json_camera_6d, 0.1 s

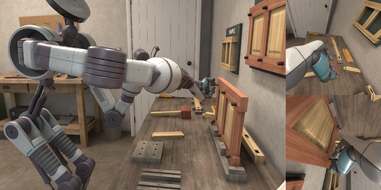R 372 -50 1105, 83 -36 42, 10 84 53, 0, tips 25 42 134, 28 68 136, 9 56 79. L 185 -96 1349, 71 70 -11, -20 4 -98, 12, tips 24 -35 133, 26 -81 136, 9 -54 93. Base. Camera 466, -2 -98 -22
{"right": {"position": [0.372, -0.050, 1.105], "rotation": [0.543, 0.396, -0.740, 0.103, 0.844, 0.527], "gripper": 0.000, "thumb": [0.025, 0.042, 0.134], "index": [0.028, 0.068, 0.136], "middle": [0.009, 0.056, 0.079]}, "left": {"position": [0.185, -0.096, 1.349], "rotation": [0.681, -0.713, -0.168, -0.196, 0.044, -0.980], "gripper": 0.012, "thumb": [0.024, -0.035, 0.133], "index": [0.026, -0.081, 0.136], "middle": [0.009, -0.054, 0.093]}, "base": [0.000, 0.000, 0.000]}

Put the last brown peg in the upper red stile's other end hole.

{"right": {"position": [0.366, -0.049, 1.106], "rotation": [0.548, 0.383, -0.744, 0.125, 0.841, 0.526], "gripper": 0.001, "thumb": [0.025, 0.041, 0.134], "index": [0.028, 0.069, 0.136], "middle": [0.009, 0.056, 0.079]}, "left": {"position": [0.185, -0.096, 1.349], "rotation": [0.681, -0.713, -0.169, -0.196, 0.044, -0.980], "gripper": 0.012, "thumb": [0.025, -0.036, 0.133], "index": [0.026, -0.081, 0.136], "middle": [0.009, -0.054, 0.092]}, "base": [0.000, 0.000, 0.000]}
